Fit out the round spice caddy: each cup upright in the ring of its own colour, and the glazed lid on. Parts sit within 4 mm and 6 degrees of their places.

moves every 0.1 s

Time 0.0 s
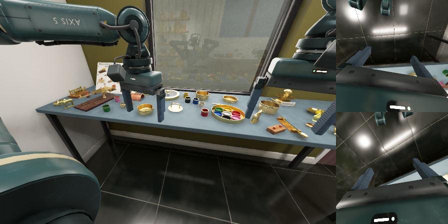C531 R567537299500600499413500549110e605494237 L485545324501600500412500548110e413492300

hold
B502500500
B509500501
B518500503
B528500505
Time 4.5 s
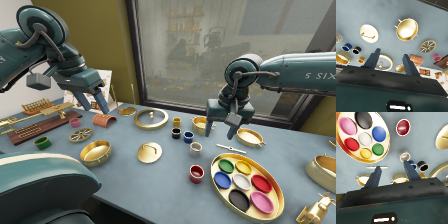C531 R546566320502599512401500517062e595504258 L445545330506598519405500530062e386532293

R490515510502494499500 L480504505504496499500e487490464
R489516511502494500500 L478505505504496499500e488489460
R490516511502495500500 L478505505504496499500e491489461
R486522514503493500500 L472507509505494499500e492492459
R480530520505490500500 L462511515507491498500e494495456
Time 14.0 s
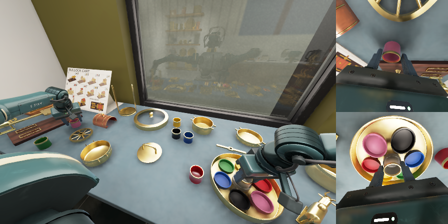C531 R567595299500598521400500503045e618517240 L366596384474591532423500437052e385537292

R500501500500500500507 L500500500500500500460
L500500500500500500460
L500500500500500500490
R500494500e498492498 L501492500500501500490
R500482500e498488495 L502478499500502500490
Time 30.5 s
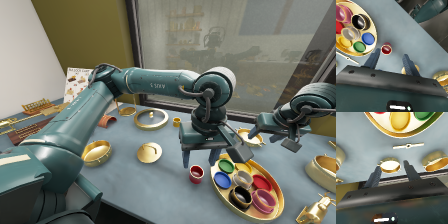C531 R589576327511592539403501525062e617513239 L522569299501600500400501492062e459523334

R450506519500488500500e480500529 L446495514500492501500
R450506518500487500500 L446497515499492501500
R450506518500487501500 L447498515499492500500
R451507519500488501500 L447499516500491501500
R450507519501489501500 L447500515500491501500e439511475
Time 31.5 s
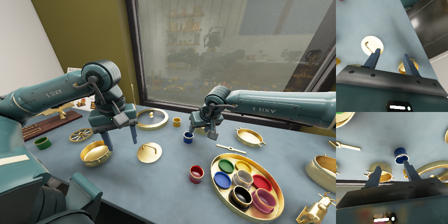C531 R536584348494592539401500484062e589520269 L464568315501600500408501460062e396537309

R466512512501494501500 L446502516500491501500
R480509507501496501500 L447502516500491501500
R492504503 L448503516500491501500
L448504515500492501500
L447505515500491501500
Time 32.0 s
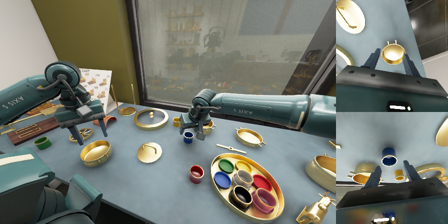C531 R529587351492592539402500480062e581523274 L436569323501600499416500446062e381545284

L447505516501491501500e489495461
Re500499500 L447505516501491501500e492485463
L447504516500492501500e495479468
L447505517500492500500e498476475
L446506517501492501500e501472482
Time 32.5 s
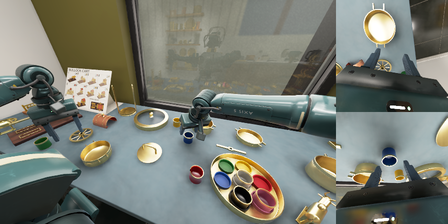C531 R529587351492592539402500480062e581523274 L407572331501600499426500433062e378538266

L447506517501493501500e502476489
R500500500 L447507517501493501500e501489496
L448508517501493500500
L448510517501493500500
L448512516500493501500
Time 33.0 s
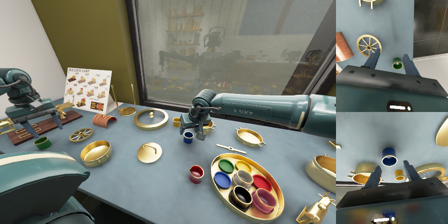C531 R529587351492592539402500480062e581523274 L379576339501600500435500424062e378532264

L448515516500493501500
L449519517500494501500
L457522515500495501500
L470525510500496501500e502508515
L483521506e501508509
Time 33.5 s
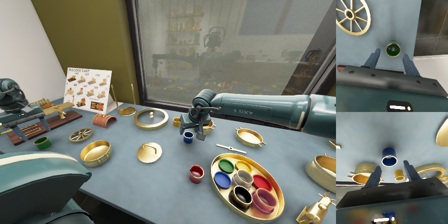C531 R529587351492592539402500480062e581523273 L357587345501600499442500418062e379533274

L494511504
hold
hold
hold
hold
R503507502
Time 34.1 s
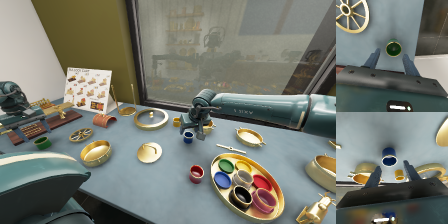C531 R529587351492592539402500480062e581523273 L356588346500600499442499418062e379535275

R505514503
R504517502
R501516501500500500490
R500513500
R500509501
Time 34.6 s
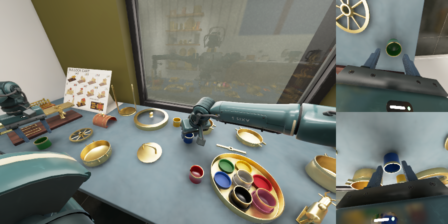C531 R530595352492592539402500480052e581527274 L356588346500600499442499418062e379535275

hold
hold
hold
R500500499500500500460
R500500500500500500460
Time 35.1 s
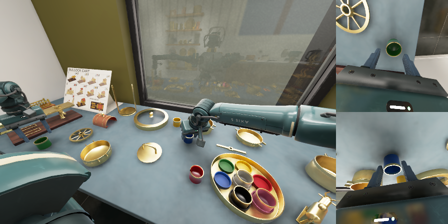C531 R530596352492592539402500480052e581527275 L356588346500600499442499418062e379535275

R500500500500500500460
R500500500500500500490
R500500500500500500490
R500500500500500500490
R500493499500501500500
R500481498500503500500
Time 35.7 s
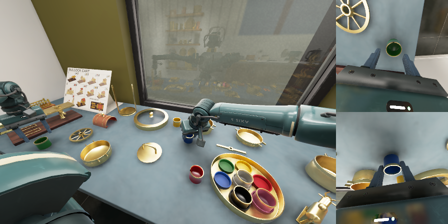C531 R530595351492592539402500480045e581527274 L356588346500600499442499418062e379535275

R504470492500506500500
R509465482500509500500
R514469471500512500500
R517479462500514500500
R519488458499516500500
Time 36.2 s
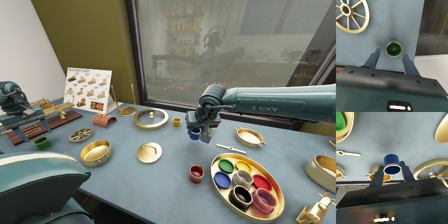C531 R535580340499591541400500498045e588513267 L356588346500600499442499418062e379535275

R520494457499517500500e516475478
R520498456499517500500e514477478
R520501454499516500500
R520503453499516500500
R520505454499515500500
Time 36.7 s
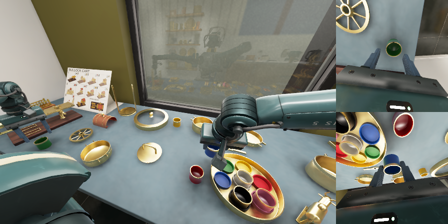C531 R545578316511591539404500528045e597503255 L356588346500600499442499418062e379535275

R517508459499512500500
R514511469499509500500
R509510480500505500500
R504505492500502500500
hold
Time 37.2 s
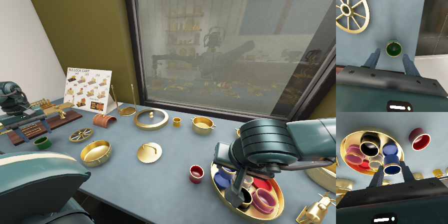C531 R551582301516591537409499541045e602501249 L356588346500600499442500418062e379535275

hold
hold
R500510500 L501503497
R500519500e496505508 L502506495
R500522499 L503508495
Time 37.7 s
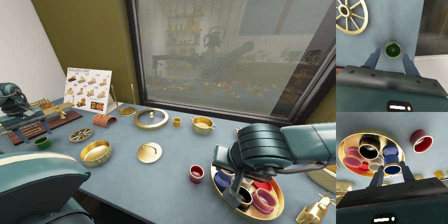C531 R551586302516592537409500541045e601502251 L357590345500600499442499418062e379535274

R500518499 L502510496
R500515500 L501512499
R500512500 L500513500500500499490
R500509500 L500511500
R500507500 L500507500
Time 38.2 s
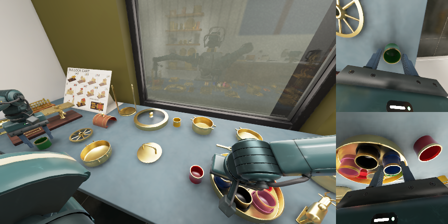C531 R551594301516592537409500541045e600506254 L357595344501600499442500418055e379535273

L500503500
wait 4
R500500500
hold
hold
hold
R500500500500500500510 L500500500500500500460
R500500500500500500507 L500500500500500500460
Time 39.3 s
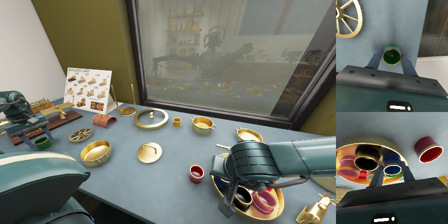C531 R551595301516592537409500541046e600506254 L357596344501600499442500418050e379535273

L500500500500500500460
L500500500500500500490
R500497501 L500495500500500500490
R500487500 L502482500500501500490
R502476498499501500500 L509469499500502500500
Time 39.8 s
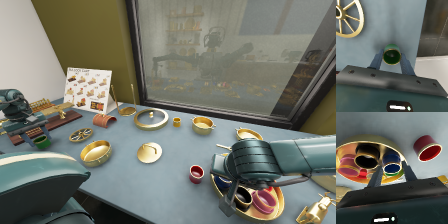C531 R551592301516592537409500541052e601505253 L358593344501600500442500419045e379534272

R508468493498504501500 L522461497500504500500
R516467486497506501500 L534462496500506500500
R525473477497507501500 L543470495500507500500e499498491
R532482470496509502500 L549478494500507500500
R535489466494510503500e526499457 L553484493500507500500
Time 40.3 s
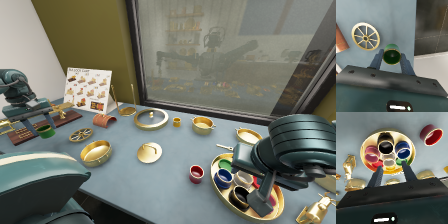C531 R561578292518594530414500551052e610499237 L376576342500600500434500425045e379532268

R536492465494510503500 L555489492500507499500
R535491465494510503500 L555493493500508499500
R534490465495510503500 L555496493499509499500
R534490465496509503500 L555497493499509499500
R532492467496508502500e515516451 L555498493500508499500e501506516
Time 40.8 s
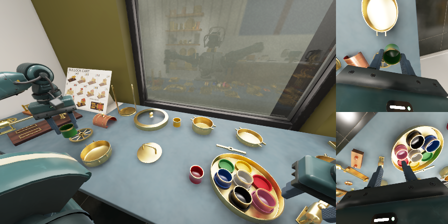C531 R579573273515597518424500565052e622505211 L405572338500600500423500436045e379531269

R526496473497506501500 L556499493500508499500e502509521
R517499482498504500500 L555500494500509499500
R509500492499502500500 L555501493500510500500
R503500498 L554501492499511500500
L554501493499510500500
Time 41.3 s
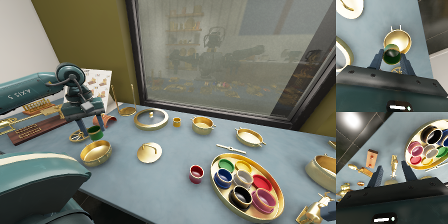C531 R587572264515598515429500570052e625511198 L435572334499600500413499450045e382535284

L554502494499509500500
L555503493500509500500
L555503493500510499500
L555503493500510499500
L554503494500510499500e541514546
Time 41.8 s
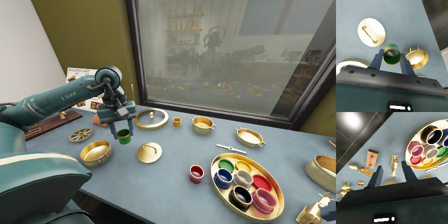C531 R587572264515598515429501570052e625510199 L461573330499600499406499465045e397545311

L555504493500510499500e546507542
L555504493500510499500e545496536
Re500500500 L555504492500509500500e546488531
Re500500500 L554504492500509500500e547483526
L555505493500510499500e548485522
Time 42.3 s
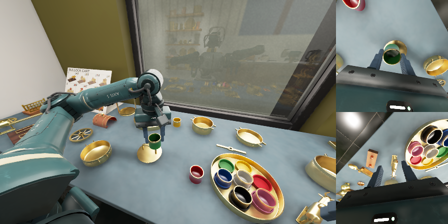C531 R587572264515598515429501570052e625510199 L494575326499600499401499484045e423542330

L555505494499509499500e549485518
L555504494499509499500e553488514
L554504494500508499500
L554506494500508499500
L554506494500508499500
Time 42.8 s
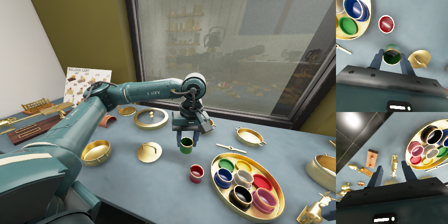C531 R587571264515598515429501570052e625510198 L523577322499600499400499500045e451537337

L555507493500508499500
L555507493500507499500
L555508494500506499500
L551509495500506499500
L542510496500505499500
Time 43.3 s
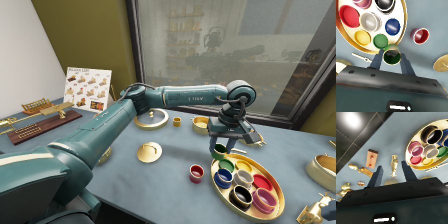C531 R587571264515598515429501570052e625510198 L552581318499600499401499513045e479538333

L529508497500503499500
L514505499
hold
hold
hold
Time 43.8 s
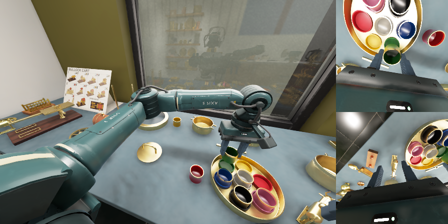C531 R587571264515598515429501570052e625510198 L560584317500600499401500515045e486539330

L500508498
L500516496
L500519497
L500517499
L500514500
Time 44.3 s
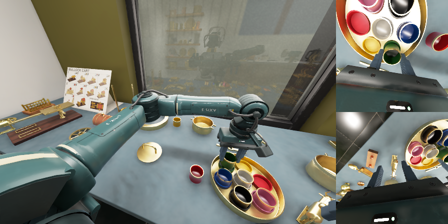C531 R587571264515598515429500570052e625510198 L560591316500600499401500515045e486543330

L500510500
L500507500
L500506500
hold
hold
